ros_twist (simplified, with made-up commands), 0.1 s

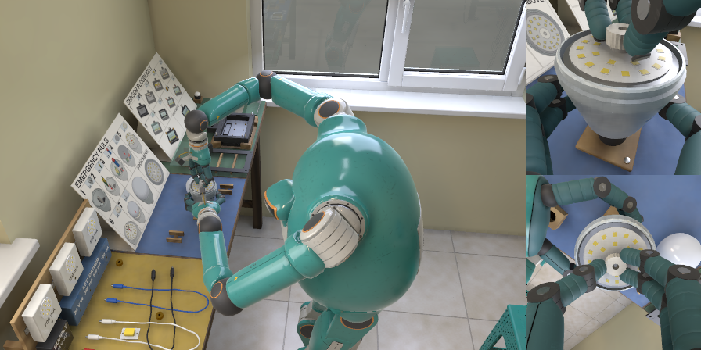R 446 -231 150, 1 -2 -100, 72 -69 2, 12, tips 0 -15 145, 12 15 146, -12 13 146. L 451 -231 84, 33 -91 -27, -94 -35 1, 70, tips 0 47 145, 12 -41 147, -12 -38 146. Base. Camera 25 1084 1244, 13 -77 -62, -99 -15 -2

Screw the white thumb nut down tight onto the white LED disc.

right_twist: {linear: {x: 0.004, y: 0.001, z: -0.002}, angular: {x: 0.05, y: -0.02, z: -2.05}}
right_gripper: {position: 0.000}
right_thumb: {thumb_x: 0.000, thumb_y: 0.016, thumb_z: -0.005}
right_index: {index_x: 0.000, index_y: -0.019, index_z: -0.002}
right_middle: {middle_x: 0.000, middle_y: -0.020, middle_z: -0.011}
left_twist: {linear: {x: 0.000, y: 0.000, z: 0.000}, angular: {x: 0.00, y: 0.00, z: 0.00}}
left_gripper: {position: 0.055}
left_thumb: {thumb_x: 0.000, thumb_y: 0.000, thumb_z: 0.000}
left_index: {index_x: 0.000, index_y: 0.000, index_z: 0.000}
left_middle: {middle_x: 0.000, middle_y: 0.000, middle_z: 0.000}
cmd_vel: {linear: {x: 0.000, y: 0.000}, angular: {z: 0.00}}
